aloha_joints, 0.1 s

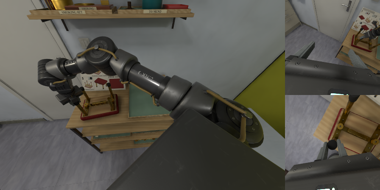R joints 102 -10 -120 56 -59 11 -28, 683 15 1016, 33 5 -94, 16 -99 0, 29. L joints 2 108 26 138 -55 -6 -47, 473 394 1266, 79 -17 -59, -27 -96 -9, 110. Torso joints 790. Base. Head -41 46. Camera 111 -52 1487, 52 -45 -72, -66 -76 0
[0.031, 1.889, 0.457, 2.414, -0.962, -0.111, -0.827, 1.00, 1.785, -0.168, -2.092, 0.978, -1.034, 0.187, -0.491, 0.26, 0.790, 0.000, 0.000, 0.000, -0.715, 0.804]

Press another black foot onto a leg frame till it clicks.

[0.031, 1.889, 0.457, 2.414, -0.962, -0.111, -0.827, 1.00, 1.775, -0.167, -2.095, 0.980, -1.028, 0.176, -0.489, 0.00, 0.790, 0.000, 0.000, 0.000, -0.713, 0.804]
